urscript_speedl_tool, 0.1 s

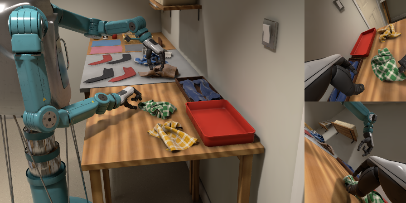R -88 568 1435, 50 71 49, 51 -71 50, 17, tips 15 24 124, 15 69 125, 6 44 74. L 3 440 1546, 0 100 -1, -88 0 48, 21, tips 15 -22 124, 15 -72 125, 6 -44 74. Base. Camera 603, -1 37 93, 100 3 0

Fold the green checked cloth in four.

speedl(in_tool([0.003, 0.026, 0.020, 0.00, 0.00, 0.00]), a=5) # right
rq_move(210) # right
set_thumb([0.000, 0.000, 0.000]) # right
set_index([0.000, 0.000, 0.000]) # right
set_middle([0.000, 0.000, 0.000]) # right
speedl(in_tool([0.000, 0.000, 0.000, 0.00, 0.00, 0.00]), a=5) # left
rq_move(200) # left
set_thumb([0.000, 0.000, 0.000]) # left
set_index([0.000, 0.000, 0.000]) # left
set_middle([0.000, 0.000, 0.000]) # left
set_base([0.000, 0.000, 0.00])
